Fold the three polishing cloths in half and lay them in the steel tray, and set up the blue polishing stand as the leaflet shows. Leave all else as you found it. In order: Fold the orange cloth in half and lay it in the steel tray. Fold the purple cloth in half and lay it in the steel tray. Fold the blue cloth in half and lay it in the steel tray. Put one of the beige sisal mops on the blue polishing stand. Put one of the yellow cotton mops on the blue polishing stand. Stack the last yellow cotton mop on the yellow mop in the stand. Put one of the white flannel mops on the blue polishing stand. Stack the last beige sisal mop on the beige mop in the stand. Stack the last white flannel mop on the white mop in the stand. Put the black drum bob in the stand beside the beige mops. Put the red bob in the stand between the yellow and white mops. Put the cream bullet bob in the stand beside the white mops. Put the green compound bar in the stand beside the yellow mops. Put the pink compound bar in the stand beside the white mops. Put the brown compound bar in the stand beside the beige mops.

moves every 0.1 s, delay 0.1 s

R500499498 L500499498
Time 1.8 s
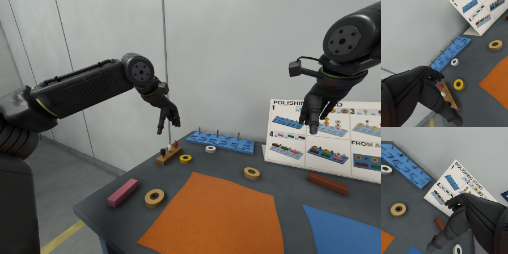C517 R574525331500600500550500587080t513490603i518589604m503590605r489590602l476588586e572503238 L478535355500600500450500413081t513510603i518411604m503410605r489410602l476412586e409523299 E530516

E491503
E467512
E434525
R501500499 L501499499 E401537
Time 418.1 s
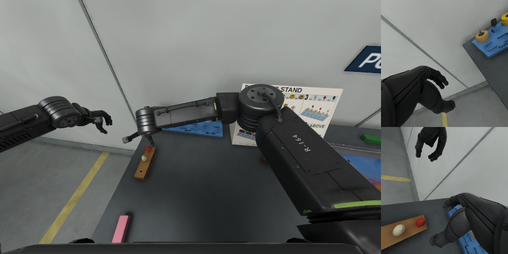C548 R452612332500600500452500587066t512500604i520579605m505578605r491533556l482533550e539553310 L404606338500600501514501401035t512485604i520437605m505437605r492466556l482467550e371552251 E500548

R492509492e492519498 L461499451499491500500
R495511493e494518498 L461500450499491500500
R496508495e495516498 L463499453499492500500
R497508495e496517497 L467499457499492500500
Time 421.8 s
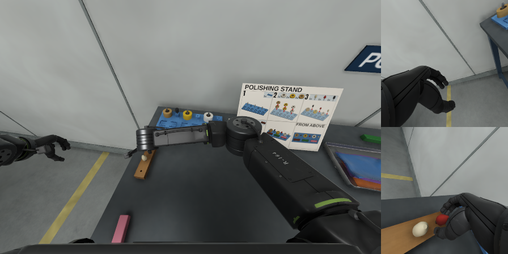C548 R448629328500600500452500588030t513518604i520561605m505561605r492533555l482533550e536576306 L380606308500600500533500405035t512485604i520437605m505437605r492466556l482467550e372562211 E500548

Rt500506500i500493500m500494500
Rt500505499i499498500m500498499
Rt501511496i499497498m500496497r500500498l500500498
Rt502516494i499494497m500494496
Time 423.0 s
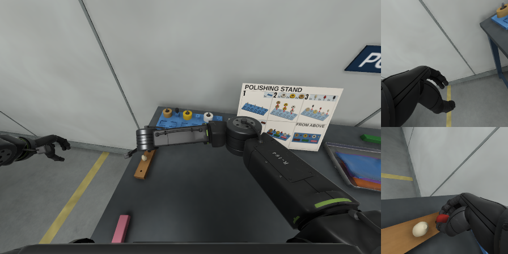C548 R448629328500600500452500588013t513527604i520553605m505552605r492533550l482533545e536576306 L380606308500600500533500405035t512485604i520437605m505437605r492466556l482467550e372562211 E500548

hold
R501497499
R501493499r500501499l500501499
R501489499
R501487499
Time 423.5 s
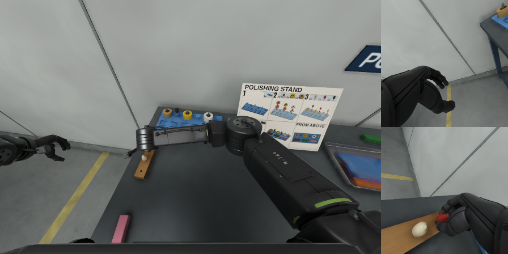C548 R448628328500600500452500588013t513527604i520553605m505553605r492533549l482533544e536575306 L380606308500600500533500405035t512485604i520437605m505437605r492466556l482467550e372562211 E500548

R501485499
R501485499r499501499l500501500
R501487499
R502490499
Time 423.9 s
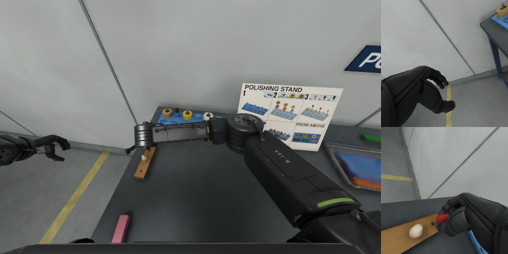C548 R448624328500600500452500588013t513527604i520553605m505553605r492534548l482534543e536573307 L380606308500600500533500405035t512485604i520437605m505437605r492466556l482467550e372562211 E500548

R505486502
R509480505
R517474512t500514496r500501499e514481506
R525473519e522470508
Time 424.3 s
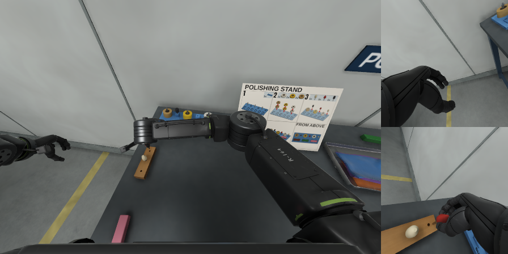C548 R449619329500600500452500587013t513527604i520553605m505553605r491535547l482535543e538571308 L380606308500600500533500405035t512485604i520437605m505437605r492466556l482467550e372562211 E500548

R532477525500505500500e524462508
R537484528500510500500e523467506
R540489530500512500500
R541492530500511500500
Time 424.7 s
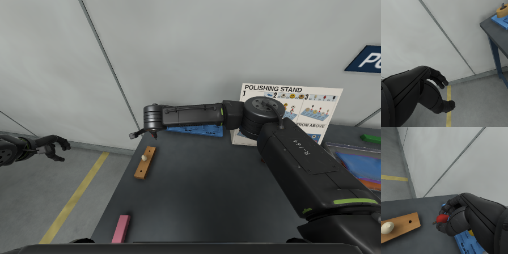C548 R459611337500600500456500590013t512527604i520553605m505553605r491536547l482535543e545560310 L380606308500600500533500405035t512485604i520437605m505437605r492466556l482467550e372562211 E500548

R541493531500510500500
R541493531500510500500
R541493531500511499500
R541494531500511499500e520496498
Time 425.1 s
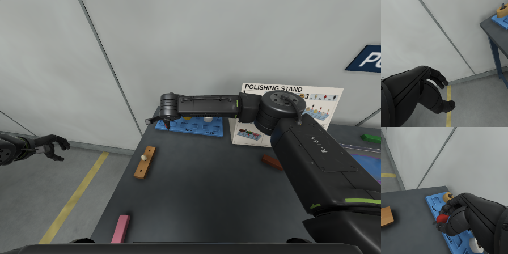C548 R472609348499600500468500595013t512527604i520553605m505553605r491536547l482535543e555558310 L380605307500600500533500405035t512485604i520437605m505437605r492466556l482467550e372562211 E500548

R540495532500511500500e518495498
R539496533500511500500
R538497534500511500500
R536498536501510500500
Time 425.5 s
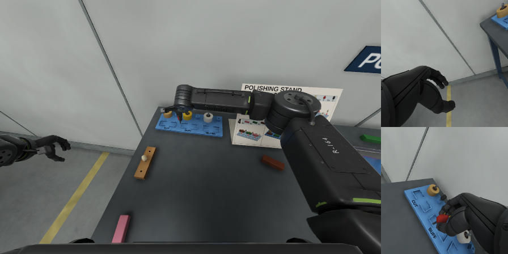C548 R486608360500600500481500598013t512527604i520553605m505553605r491536547l482535543e562557310 L380606307500600500533500405035t512485604i520437605m505437605r492466556l482467550e372562211 E500548

R535500537501510500500
R534501538501510500500
R533505537501510500500
R530510536501509500500
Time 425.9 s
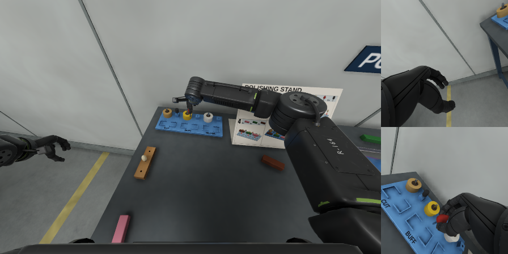C548 R498608373500600500493500600013t512527604i520553605m505553605r491536547l482535543e564558309 L380606307500600500533500405035t512485604i520437605m505437605r492466556l482467550e372562211 E500548

R523519530501507500500
R516525523
R509526516
R505521510
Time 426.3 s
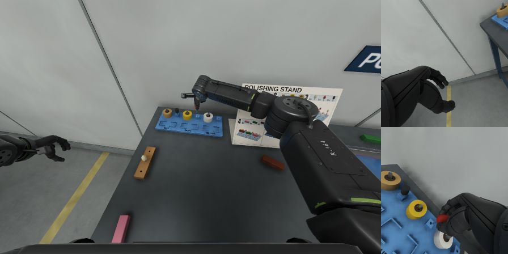C548 R506613385500600500502500600013t512527604i520553605m505553605r491536547l482535543e562561309 L380606307500600500533500405035t512485604i520437605m505437605r492466556l482467550e372562211 E500548

R503513505
hold
hold
hold
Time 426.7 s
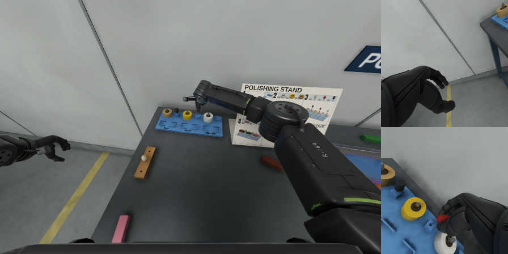C548 R507619388500600500502500600013t512527604i520553605m505553605r491536547l482535543e560565309 L380606307500600500533500405035t512485604i520437605m505437605r492466556l482467550e372562211 E500548

hold
R500500498
R499501498
R499502498
R500503498t502514495r500501500
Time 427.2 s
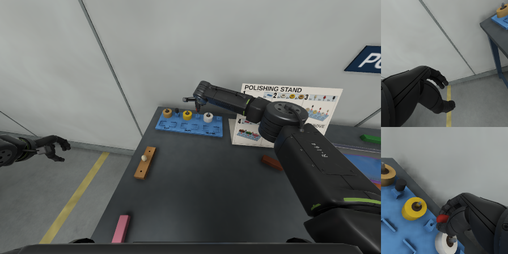C548 R507620387500600500502500600013t512527604i520553605m505553605r491536547l482535543e560565309 L380606307500600500533500405035t512485604i520437605m505437605r492466556l482467550e372562211 E500548

R500503498
R501504498
R501504499
R501504499
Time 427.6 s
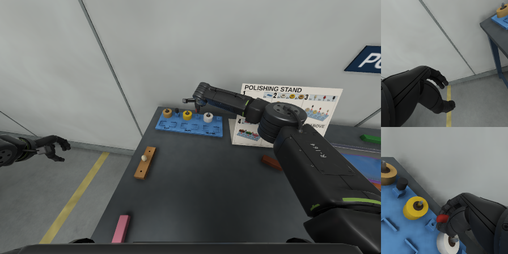C548 R507621387500600500502500600013t513527604i520553605m505553605r491536547l482535543e559566309 L380606307500600500533500405035t512485604i520437605m505437605r492466556l482467550e372562211 E500548

R501503499
R501502499
hold
hold
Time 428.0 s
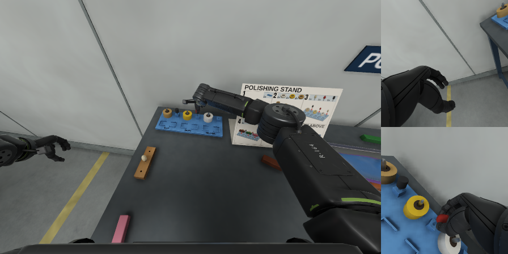C548 R507622387500600500502500600013t513527604i520553605m505552605r491536547l482535543e559567309 L380606307500600500533500405035t512485604i520437605m505437605r492466556l482467550e372562211 E500548

hold
R501501498
R501503498
R502505499
R502506499
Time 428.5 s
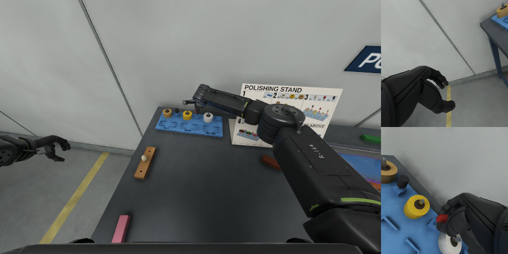C548 R507623387500600500502500600013t513527604i520553605m505552605r491536547l482535543e559567309 L380606307500600500533500405035t512485604i520437605m505437605r492466556l482467550e372562211 E500548

R502506499
R501506499
R501505499
R501503499
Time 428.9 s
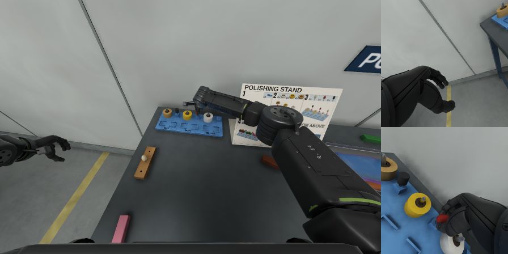C548 R507626387500600500502500600013t513527604i520553605m505552605r491536547l482535543e559568309 L380606307500600500533500405035t512485604i520437605m505437605r492466556l482467550e372562211 E500548

hold
R501500499
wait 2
Rt500507498i499496499m500497499
Rt499500500i500499500m500499500
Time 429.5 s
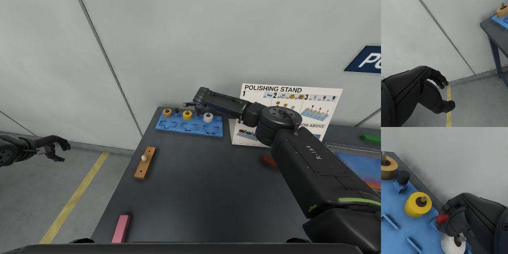C548 R507626387500600500502500600013t513527604i520553605m505552605r491536547l482535543e558569309 L380606307500600500533500405035t512485604i520437605m505437605r492466556l482467550e372562211 E500548

Rt500499500i500501500m500501500
Rt500499500i500502500m500502500
Rt500499500i500503500m500502500
Rt500498500i500503500m500503500
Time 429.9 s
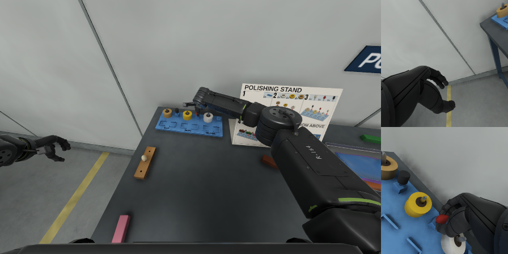C548 R507626387500600500502500600018t512524604i520555605m505555605r491536547l482535543e558569309 L380606307500600500533500405035t512485604i520437605m505437605r492466556l482467550e372562211 E500548

Rt500491500i500508500m500508500r500498502l500500501
Rm500508500r500498503l501498503
Rr500498506l500498504
Rl500499502
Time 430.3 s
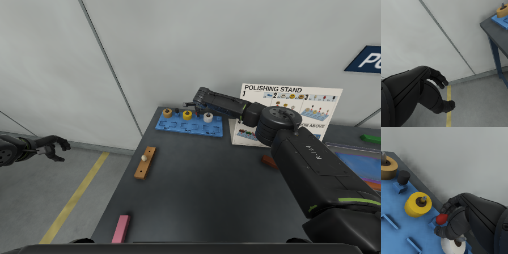C548 R507626387500600500502500600033t512517604i520563605m505562605r492534549l482533545e558569309 L380606307500600500533500405035t512485604i520437605m505437605r492466556l482467550e372562211 E500548

Rl500500502
Rr500500502
Rr500500502
Rl500500501
Rl500500501
Rr500500501l500500501
Rl501500501
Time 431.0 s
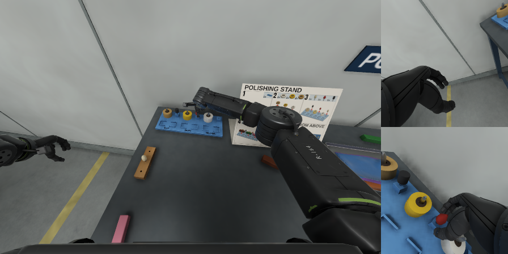C548 R507626387500600500502500600036t512515604i520563605m505564605r492534555l482533549e558569309 L380606307500600500533500405035t512485604i520437605m505437605r492466556l482467550e372562211 E500548

Rl501500501
R501494499
R501483499l500500501
R499470496
R495458490
R487459480500497500500e509476502
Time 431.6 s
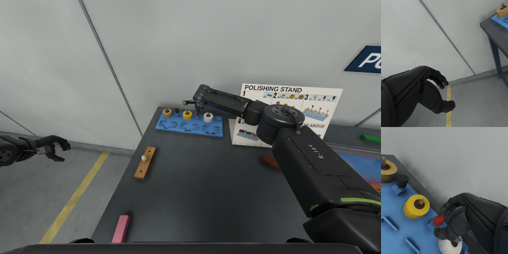C548 R507622387500600501502499600036t512515604i520564605m505564605r492534556l482533550e559567309 L380606307500600500533500405035t512485604i520437605m505437605r492466556l482467550e372562211 E500548

R478470469499492500500e510482500
R472484460499488500500e508491500
R467493454499487500500e506497499
R466497452500487500500e502499500
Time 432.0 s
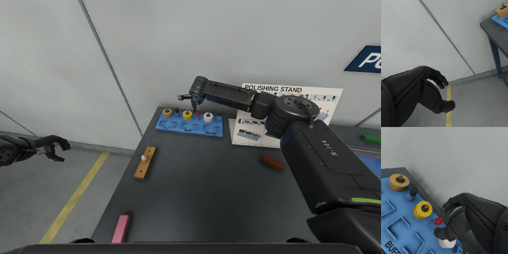C548 R500611379500600501495499600036t512515604i520564605m505564605r492534556l482533550e563560309 L380606307500600500533500405035t512485604i520437605m505437605r492466556l482467550e372562211 E500548

R465498451500488500500e497499501
R464498451499488500500e494500501
R464498451499488500500e490498502
R463499452499488500500e485492503
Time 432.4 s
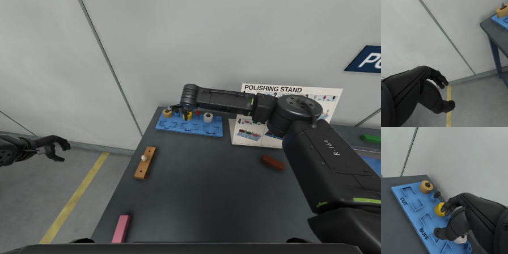C548 R488610362500600501480499598036t512515604i520564605m505564605r492534556l482533550e564560309 L380606307500600500533500405035t512485604i520437605m505437605r492466556l482467550e372562211 E500548

R462500453499489500500e481489503
R461501454499489500500e476492503
R460502455499490500500e474497502
R460502455500490500500e469492502
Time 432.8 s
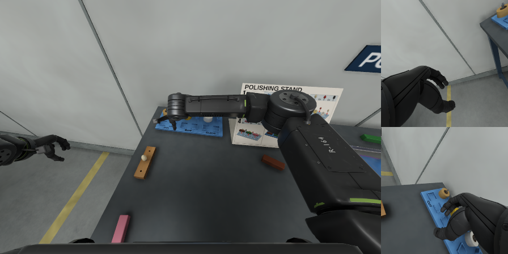C548 R475610346500600501467500594036t512515604i520564605m505564605r492534556l482533550e558557310 L380606307500600500533500405035t512485604i520437605m505437605r492466556l482467550e372562211 E500548

R460502456500490501500e468488500
R460503456500490500500e466491500
R460503456499489500500
R463507459499490500500e469516497
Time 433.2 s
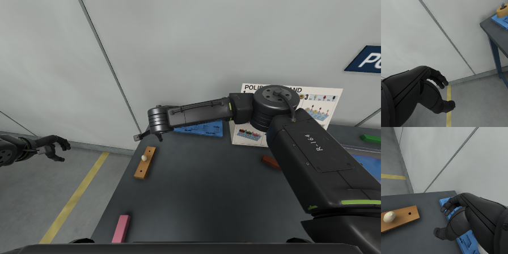C548 R461611331500600501456499590036t512515604i520564605m505564605r492534556l482533550e547554311 L380606307500600500533500405035t512485604i520437605m505437605r492466556l482467550e372562211 E500548

R468514465e471530495 Le500501501
R475519474e475531494
R482519482
R489517488
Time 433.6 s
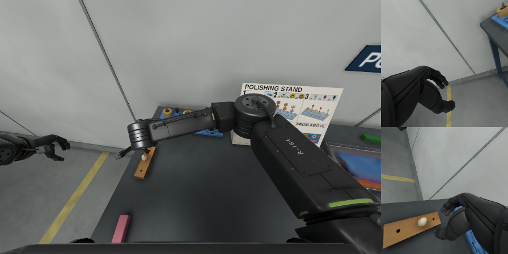C548 R449615319501600500448501586036t512515604i520564605m505564605r492534556l482533550e537561309 L380606308500600500533500405035t512485604i520437605m505437605r492466556l482467550e372562211 E500548

hold
hold
hold
hold
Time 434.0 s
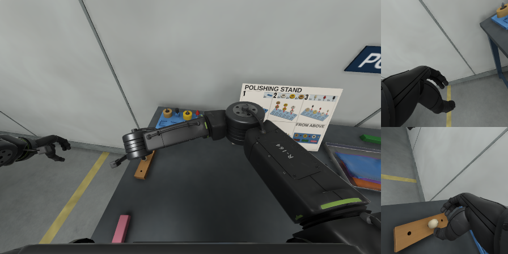C548 R446619316500600500449500586036t512515604i520564605m505564605r492534556l482533550e534565308 L380606308500600500533500405035t512485604i520437605m505437605r492466556l482467550e372562211 E500548

R501502499
R501505499e499512498
R501509499e499517497
R501511499e501518497
R501512499
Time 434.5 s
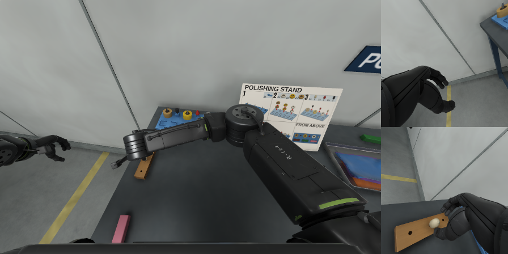C548 R446621316500600500448501586036t512515604i520564605m505564605r492534556l482533550e534568308 L380606308500600500533500405035t512485604i520437605m505437605r492466556l482467550e372562211 E500548

R501513499
R501513500
R501512500e499515496
R501510499e501516496
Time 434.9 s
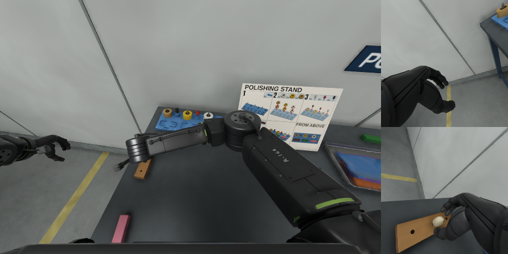C548 R446625316500600500448500586036t512515604i520564605m505564605r492534556l482533550e534571307 L380606308500600500533500405035t512485604i520437605m505437605r492466556l482467550e372562211 E500548

R501507499e502515496
R501504499e500510497
hold
hold
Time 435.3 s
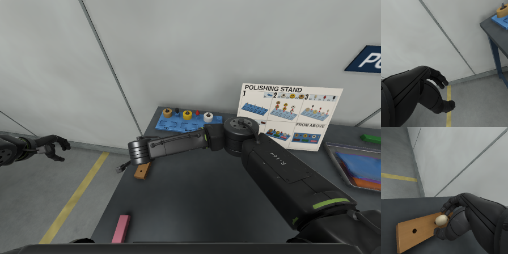C548 R446628316500600500448500586036t512515604i520564605m505564605r492534556l482533550e534576306 L380606308500600500533500405035t512485604i520437605m505437605r492466556l482467550e372562211 E500548

hold
Rt500503500i500497500m500497500
Rt500508500i500492500m500492500
Rt500512500i500488500m500488500
Rt500511500i500488500m500488500
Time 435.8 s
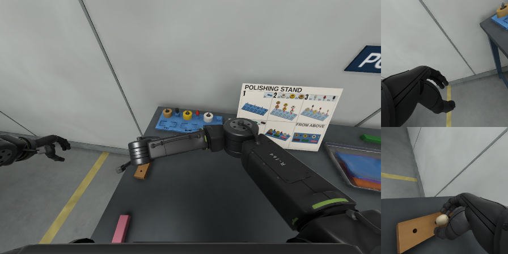C548 R446629316500600500448500586030t512518604i520560605m505560605r492534556l482533550e534577305 L380606308500600500533500405035t512485604i520437605m505437605r492466556l482467550e372562211 E500548

Rt501502500i500498500m500499500
Rt501507498i499498499m500498498r500500499l500500499
Rt502513495i499496498m500496497r500500497l501500498
Rt501515495i499493497m500493497
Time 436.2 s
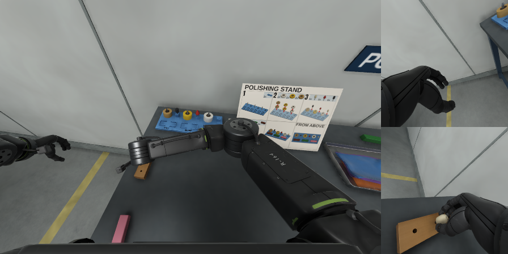C548 R446629316500600500448500586016t513525605i520553605m505553605r492534555l482533550e534577305 L380606308500600500533500405035t512485604i520437605m505437605r492466556l482467550e372562211 E500548

Ri499491497m500492497l501500498
Rr500500498l500500498
Rr500500498
Rt501513496r500500498l500500498
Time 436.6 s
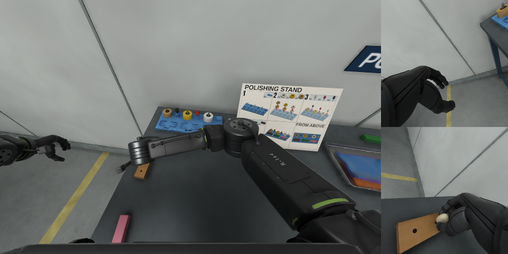C548 R446629316500600500448500586012t513527604i520552605m506552604r492534553l483533547e534577305 L380606308500600500533500405035t512485604i520437605m505437605r492466556l482467550e372562211 E500548

hold
Rr500500498l500501498
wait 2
R501497499i498493498r500501498l500501498
R502493499
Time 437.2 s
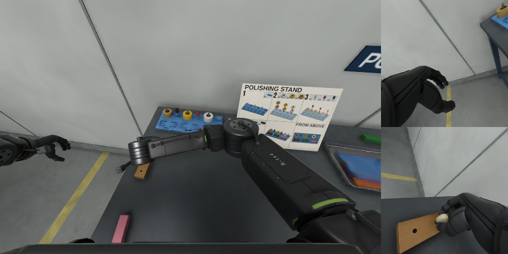C548 R446629316500600500448500586012t513527604i520552605m506552604r492533549l482534544e534577305 L380606308500600500533500405035t512485604i520437605m505437605r492466556l482467550e372562211 E500548

R502489499
R501487499
R501485499m499494498r500501499
R501485499
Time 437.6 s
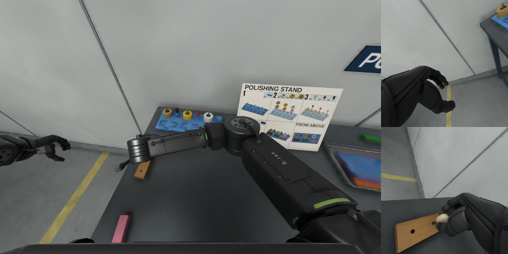C548 R446625316500600500448500586012t513527604i520552605m506552604r492534548l482535543e534576306 L380606308500600500533500405035t512485604i520437605m505437605r492466556l482467550e372562211 E500548

R501488499
R501489500
R505485502
R511479506e508481506
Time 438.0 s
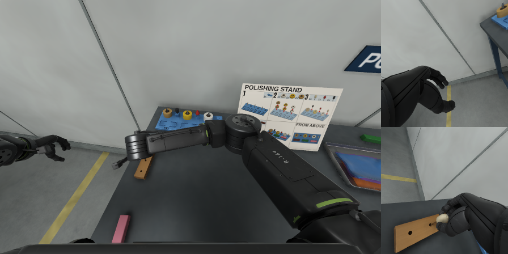C548 R446621316500600500448500586012t513527604i520552605m505552605r492535547l482535543e534574306 L380606308500600500533500405035t512485604i520437605m505437605r492466556l482467550e372562211 E500548

R522475512e519466510
R531474518501502500500e528456511
R539480523500507500500e531454509
R542486525500511500500t500513496r499501500e528457505 Le500500502
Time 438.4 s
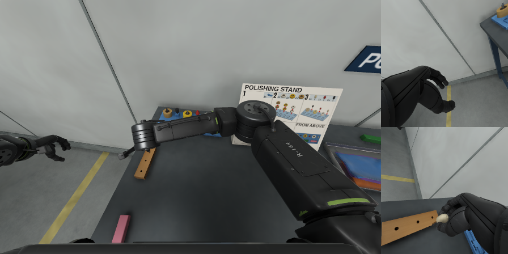C548 R454613321500600501449499586012t513527604i520552605m505552605r492535547l482535543e540564309 L380606308500600500533500405035t512485604i520437605m505437605r492466556l482467550e372562211 E500548

R544491527500514500500e529465502
R546493529500514500500e531476500
R547495530500513500500
R548495530499513500500e533486497
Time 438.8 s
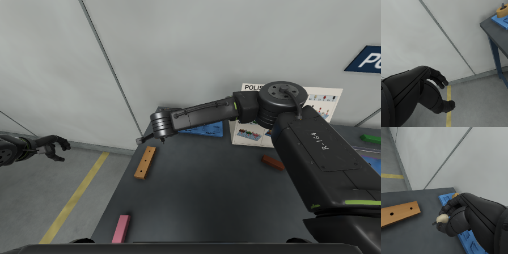C548 R469610331500600501463499593012t512527604i520552605m505552605r491536547l482535543e551552311 L380606308500600500533500405035t512485604i520437605m505437605r492466556l482467550e372562211 E500548

R549494530499513499500e530482496
R549494529500513499500e528484495
R548494529500513500500e528490494
R548495529501513500500
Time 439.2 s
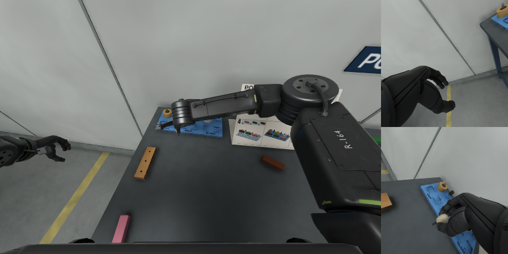C548 R485609342500600500478500598012t512527604i520552605m505552605r491536547l482535543e563547309 L380607308500600500533500405035t512485604i520437605m505437605r492466556l482467550e372562211 E500548

R548495530500513500500
R548496531500513499500
R547497532500513499500
R547498532501512499500e520500493
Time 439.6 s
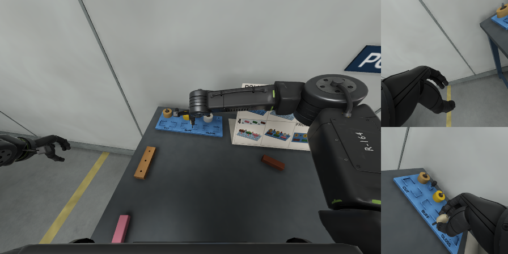C548 R501607353500600500494500600012t512527604i520552605m505552605r491536547l482535543e573546307 L380606308500600500533500405035t512485604i520437605m505437605r492466556l482467550e372562211 E500548

R546499532501512500500e516499494
R546499533501512500500
R546499533500513500500
R546500533500513500500
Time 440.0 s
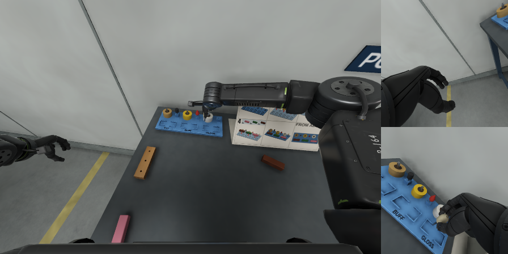C548 R517607365500600500508500600012t512527604i520552605m505552605r491536547l482535543e579546305 L380606307500600500533500405035t512485604i520437605m505437605r492466556l482467550e372562211 E500548

R545502533500513500500
R542506531501513500500
R536513527
R528520523
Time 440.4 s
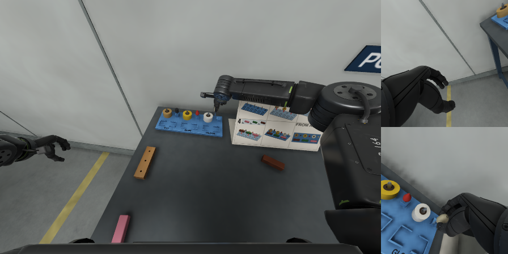C548 R531609377499600499524501597012t512527604i520552605m505552605r491536547l482535543e582548304 L380606307500600500533500405035t512485604i520437605m505437605r492466556l482467550e372562211 E500548

R519523517
R512521512
R507515506
R503508502
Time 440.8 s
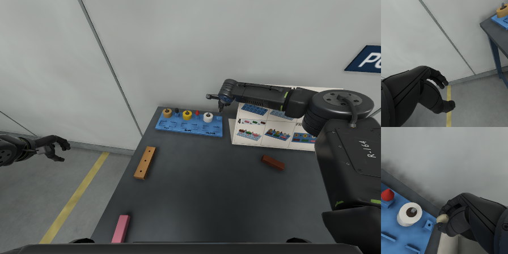C548 R538616383500600500525500597012t512527604i520552605m505552605r491536547l482535543e581553304 L380606307500600500533500405035t512485604i520437605m505437605r492466556l482467550e372562211 E500548

R501505499
R501504499
R501503499
R501502499
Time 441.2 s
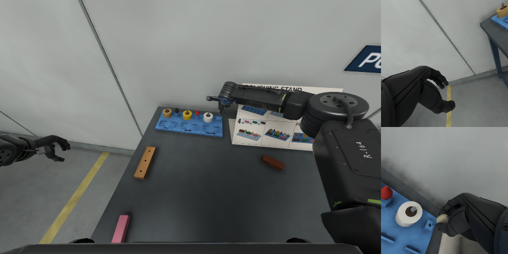C548 R538618383500600500525500597012t512527604i520552605m505552605r491536547l482535543e581555304 L380606307500600500533500405035t512485604i520437605m505437605r492466556l482467550e372562211 E500548

hold
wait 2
R500500499
R500501499
R499503499
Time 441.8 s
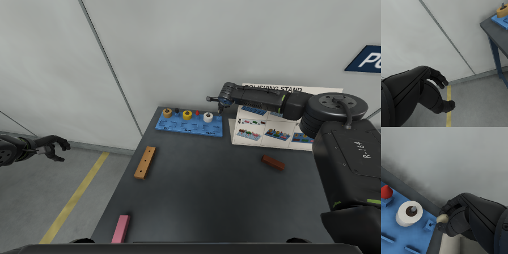C548 R538619383500600500525500597012t512527604i520552605m505552605r491536547l482535543e581555304 L380606307500600500533500405035t512485604i520437605m505437605r492466556l482467550e372562211 E500548

R500504499
R500504499
R501504499500501500500
R501504498
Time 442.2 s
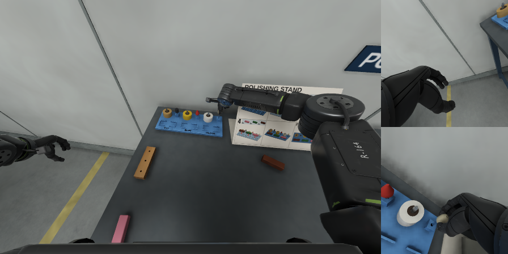C548 R538620383500600500525500597012t512527604i520552605m505552605r491536547l482535543e580556305 L380606307500600500533500405035t512485604i520437605m505437605r492466556l482467550e372562211 E500548

R501505498
hold
R501502499
R501501499
